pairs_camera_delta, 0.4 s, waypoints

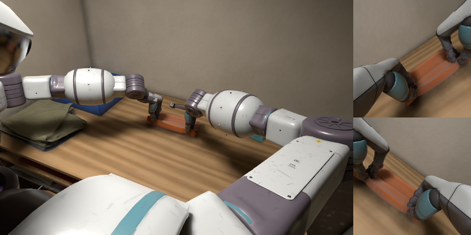R 60 47 1025, -12 79 61, 21 -58 79, 1, tips 22 43 155, 30 64 155, 6 64 155. L -111 -2 1064, -4 80 59, -43 52 -74, 0, tips 22 -45 155, 30 -65 156, 6 -65 154. Base. Camera 683, 9 -81 -58

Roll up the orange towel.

R: position x=+5 y=-11 z=+11 rotation rx=-8.1 ry=-1.2 rz=+2.2 grip=-1 thumb thumb_x=+1 thumb_y=+18 thumb_z=-5 index index_x=-1 index_y=-10 index_z=-4 middle middle_x=+0 middle_y=-5 middle_z=-2 | L: position x=+5 y=-10 z=+11 rotation rx=-7.8 ry=-3.1 rz=+1.4 thumb thumb_x=+1 thumb_y=-18 thumb_z=-6 index index_x=-1 index_y=+12 index_z=-5 middle middle_x=+0 middle_y=+4 middle_z=-2 | base forward=+0 left=+0 turn_left=+0.0
